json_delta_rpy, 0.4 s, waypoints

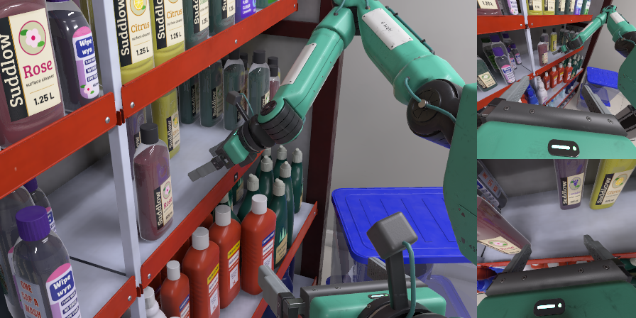R 434 -561 1165, 61 -53 -60, -66 -76 0, 110. L 512 65 1364, -10 -95 -29, -98 14 -10, 110. Camera 745 416 1713, -33 -82 -47, -93 37 0

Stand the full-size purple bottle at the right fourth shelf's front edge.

{"right": {"position": {"x": 11.7, "y": -90.9, "z": -3.3}, "rotation": {"roll": -1.6, "pitch": -1.5, "yaw": 1.3}}, "left": {"position": {"x": -0.3, "y": -1.2, "z": 0.0}, "rotation": {"roll": 0.0, "pitch": -0.1, "yaw": 0.0}}}
